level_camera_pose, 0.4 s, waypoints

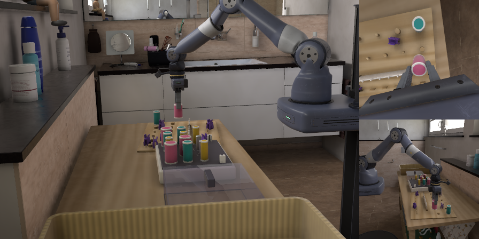R -18 377 1871, 0 100 0, -10 0 99, 37. Base. Camera 1256, -1 23 97, 100 3 0
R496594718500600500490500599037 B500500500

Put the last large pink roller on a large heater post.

R498577702500600500490500599031
